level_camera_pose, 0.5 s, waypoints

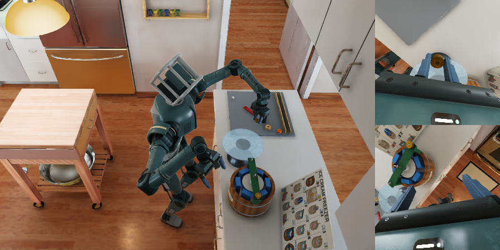R 127 1135 739, 39 91 -15, -63 15 -76, 110. L 431 1290 1247, 1 100 0, 61 0 -79, 29. Base. Camera 1507, 0 73 68, 100 0 0
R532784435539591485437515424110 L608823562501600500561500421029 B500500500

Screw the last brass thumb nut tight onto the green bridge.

L589811523500600500584500446019
